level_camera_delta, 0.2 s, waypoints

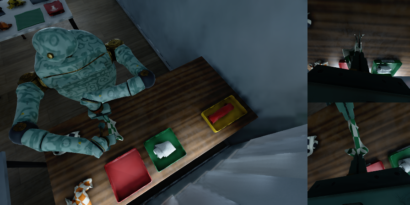R -255 805 146, -5 94 34, 96 -5 29, 2. L -291 804 262, 9 99 -15, 95 -4 30, 3. Base. Camera 1005, 0 91 42, 100 0 0

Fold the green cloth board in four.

R493495486500519496501 L512495492500518495501 B500500500
